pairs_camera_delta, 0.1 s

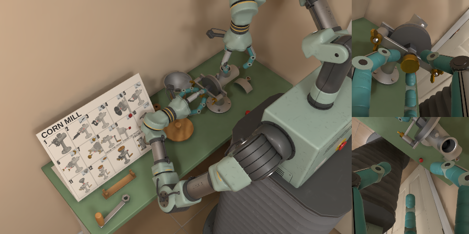R 200 -188 1276, 0 61 79, 65 -60 47, 68, tips 0 -42 146, 37 21 146, -36 21 147. L 97 -90 1427, 76 -50 42, 29 -31 -90, 37, tips 0 26 146, 23 -13 146, -23 -13 146. Base. Camera 1227, 0 -62 -79

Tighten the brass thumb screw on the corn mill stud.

R: position x=+0 y=+0 z=+0 rotation rx=+0.1 ry=+0.0 rz=+0.0 grip=-1 thumb thumb_x=+0 thumb_y=+0 thumb_z=+0 index index_x=+0 index_y=+0 index_z=+0 middle middle_x=+0 middle_y=+0 middle_z=-1 | L: position x=+0 y=+1 z=+0 rotation rx=-23.0 ry=+15.9 rz=-13.1 grip=+1 thumb thumb_x=+0 thumb_y=+1 thumb_z=+1 index index_x=+0 index_y=+0 index_z=+0 middle middle_x=+0 middle_y=+0 middle_z=+0
